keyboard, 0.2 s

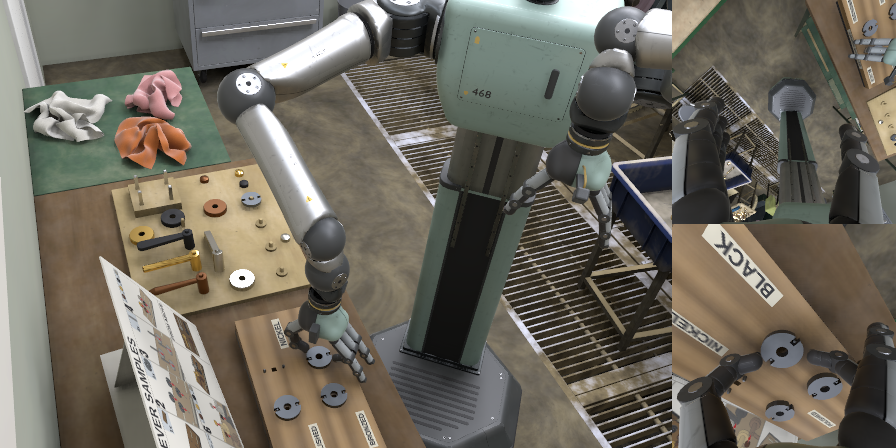R 41 1108 822, 0 100 -4, 94 -1 -33, 46, tips 0 -32 129, 23 93 137, 0 32 131, -23 92 137. L 402 733 829, 0 100 0, -95 0 31, 126, tips 0 76 145, 23 -74 147, 0 -74 147, -23 -74 147. Base. Camera 1160, 4 68 73, 100 -6 0

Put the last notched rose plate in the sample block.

R> z2 index 0 2 -3 ring 0 4 -3
